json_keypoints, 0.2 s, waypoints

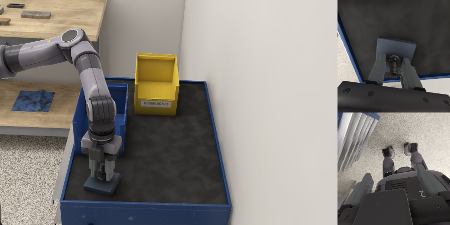R 275 50 245, 0 0 -100, 0 -100 0, 94. L 530 304 44, 0 -1 -100, 88 47 0, 33. Camera 1236 -267 858, -54 63 -55, 73 68 7
{"right": {"points": [275.0, 50.0, 364.6, 274.9, 107.0, 244.6, 274.9, -7.0, 244.6]}, "left": {"points": [530.3, 305.1, 164.4, 554.0, 316.7, 44.4, 506.9, 291.9, 44.5]}}

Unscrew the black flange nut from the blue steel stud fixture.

{"right": {"points": [274.9, 49.9, 364.6, 274.8, 107.0, 244.6, 274.8, -7.0, 244.5]}, "left": {"points": [530.7, 305.1, 165.4, 557.1, 305.8, 45.4, 504.0, 302.7, 45.5]}}
